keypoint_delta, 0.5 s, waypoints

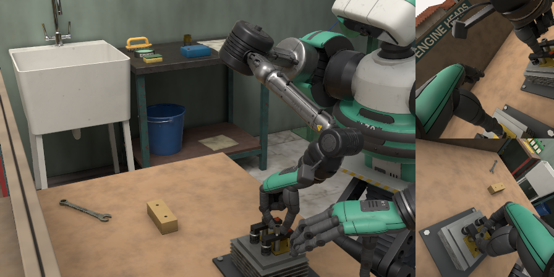R 129 525 826, -1 100 0, -82 0 57, 4, tips 17 33 125, 16 59 125, 6 45 63, -10 43 56, -22 42 51. L 188 476 652, -35 94 5, 91 35 -22, 96, tips 15 12 123, 21 -106 124, 4 -106 125, -13 -107 122, -28 -104 102. Base. Camera 1441, -1 38 92, 100 2 0

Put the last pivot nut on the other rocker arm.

R499501501506500493496500508t499492499i499507500m500498503r500499504l500498503 L500500501500499500500499500 B500500500
